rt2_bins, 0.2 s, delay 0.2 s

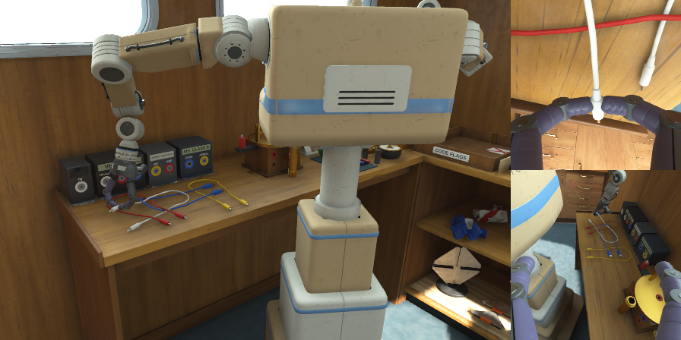R 319 -117 451, -26 86 -44, 93 34 11, 126, tips 0 -74 146, 0 74 147. L 118 612 44, -28 20 -94, -57 -82 0, 6, tips 0 13 129, 0 -10 130. Base. Camera -967 343 562, 93 -11 -35, -11 -99 2

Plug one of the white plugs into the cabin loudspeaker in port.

0 128 128 128 128 128 128 0 128 128 128 128 128 128 132 135 134 128 128 100 255 128 125 125 128 133 123 128 128 128
